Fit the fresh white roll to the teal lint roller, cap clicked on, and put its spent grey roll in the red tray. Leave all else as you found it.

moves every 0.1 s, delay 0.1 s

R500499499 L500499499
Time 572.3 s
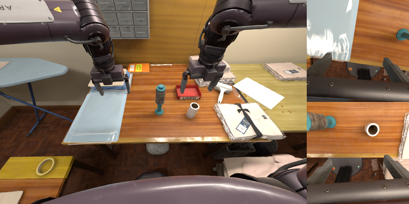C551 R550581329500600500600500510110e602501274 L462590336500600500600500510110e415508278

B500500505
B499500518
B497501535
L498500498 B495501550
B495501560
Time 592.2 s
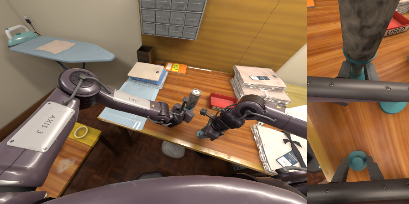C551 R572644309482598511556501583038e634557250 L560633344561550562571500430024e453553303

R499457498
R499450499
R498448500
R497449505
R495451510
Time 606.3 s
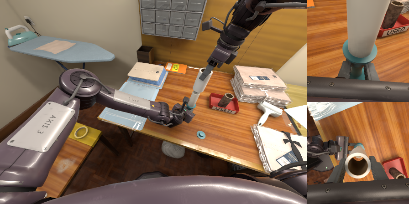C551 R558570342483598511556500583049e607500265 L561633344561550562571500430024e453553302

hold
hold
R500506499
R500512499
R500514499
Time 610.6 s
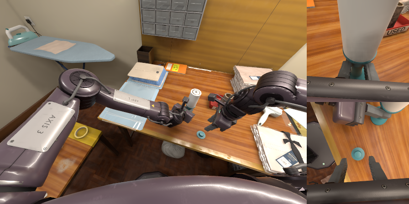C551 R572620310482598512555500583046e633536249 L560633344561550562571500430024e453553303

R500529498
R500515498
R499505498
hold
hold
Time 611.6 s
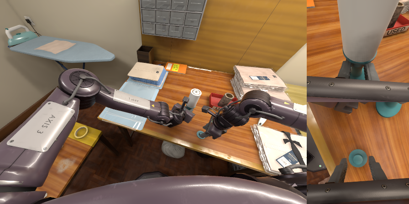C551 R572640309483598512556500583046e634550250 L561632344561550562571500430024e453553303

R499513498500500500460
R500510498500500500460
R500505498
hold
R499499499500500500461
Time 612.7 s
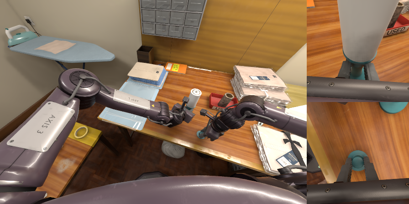C551 R572646309482598511556500583024e634556250 L561632344561550562571500430024e453553303

R499482499
R500469499
R499458499
R498452500
R498451502e497476496
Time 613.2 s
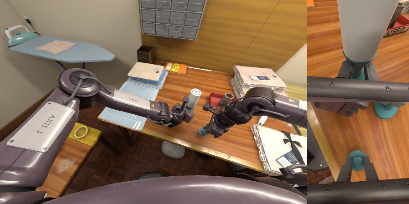C551 R572634309483598512556500583024e634545250 L560632344561550562571500430024e453553303

R497451506e494471500
R495452511e490467506
R491455517500500500500e487463510
R489458522
R487461528
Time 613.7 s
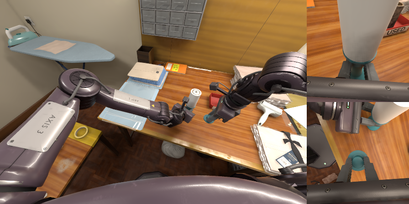C551 R570607315483598512556500583024e630527251 L560633344561550562571500430023e453553303

R485464532
R484467533
R484469534e473475524
R484473535e474481526
R485480532e475485525
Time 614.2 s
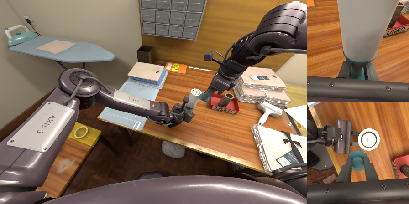C551 R563588332483598511556500583024e616508261 L561632344561550562571500430023e453553303

R490494520e484494518
R495507508
R499507501501500500500
hold
hold
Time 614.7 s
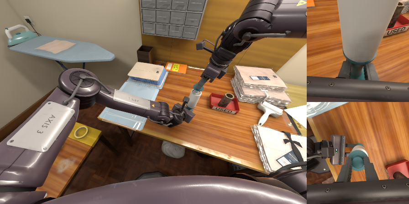C551 R558586342483598512556500583024e610504269 L561632344561550562571500430023e453553302

hold
R499500499
hold
R500502499
R500506498
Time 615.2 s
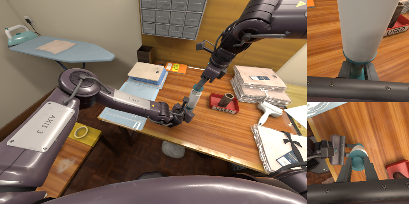C551 R559586342483598512556500583024e610504269 L561632344561550562571500430023e453553302

R500510498
R500510499
R499509498
R499508498
R500509498
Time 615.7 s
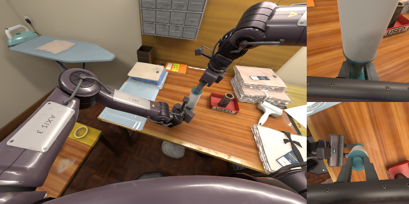C551 R559592342483598512556500583024e611506270 L561632344561550562571500430023e453553302

R499510499
R500512498
R500515498
R500517498
hold
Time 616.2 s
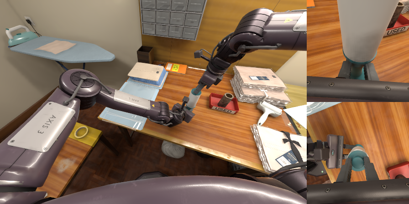C551 R559594343482597513556499583025e611507272 L561633345561550562571500430023e454553303

R501515498
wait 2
R501511498
R500506498
R500501498
R500497498
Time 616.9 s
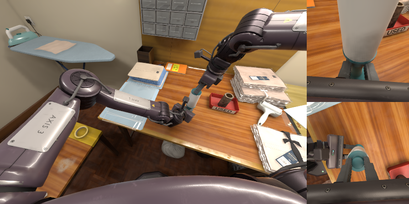C551 R559594343482598513556500583025e611507272 L561632345561550562571500430023e454553303

hold
hold
R499496497
hold
hold
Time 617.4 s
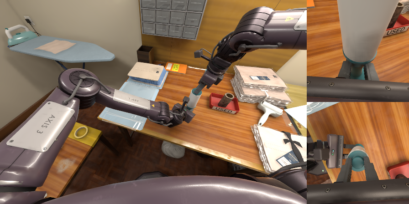C551 R559593342483598512556500583025e611507270 L561632344561550562571500430023e453553302

hold
R500500499
R500501499499500499521 L499501500500500500533
R500501498 L499500499
hold
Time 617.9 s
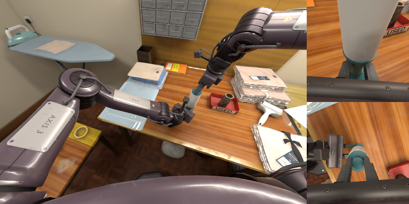C551 R559594342483598512556500583025e611507271 L561632344561550562571500430023e453553302

R499500498500500500500 L499499499
hold
hold
R499499499 L499498498500500500514
R499494499 L495496495
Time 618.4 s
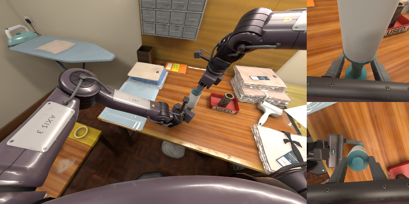C551 R559594342483598512556500583046e611507271 L561632344561550562571500430056e453553302

R499487498 L491492491
R499478498 L485487485
R499470499 L480483478e483484500
R499466498 L477481476
R498467499 L478482478
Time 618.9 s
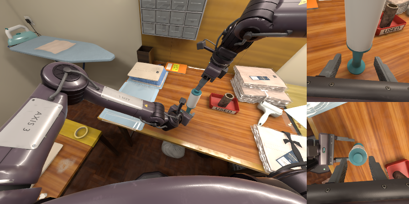C551 R559583342483598512556500583046e610504268 L553626336561550562571500430070e447548302

R499476499 L483487483
R499485499 L489491489
R500493499 L495496494
hold
hold
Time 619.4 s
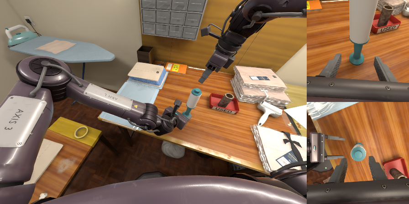C551 R559574342483598512556500583046e608500266 L547621330561550562571500430070e439544302

hold
L499499499
hold
hold
R498499499
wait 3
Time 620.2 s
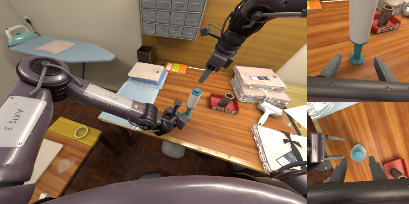C551 R559574342483598512556500583046e607500266 L547621330561550562571500430070e439544302

hold
hold
hold
hold
hold
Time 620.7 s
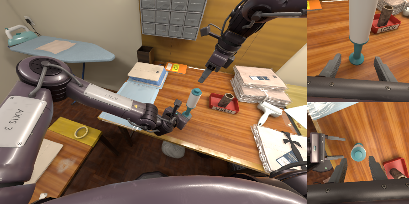C551 R559574342483598512556500583046e607500266 L547621330561550562571500430070e439544302

hold
hold
hold
hold
hold
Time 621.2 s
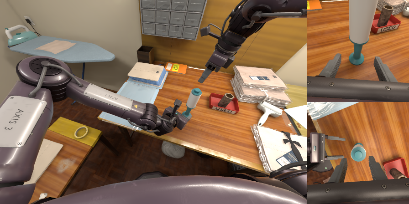C551 R559574342483598512556500583046e607500266 L547621330561550562571500430070e439544302

done
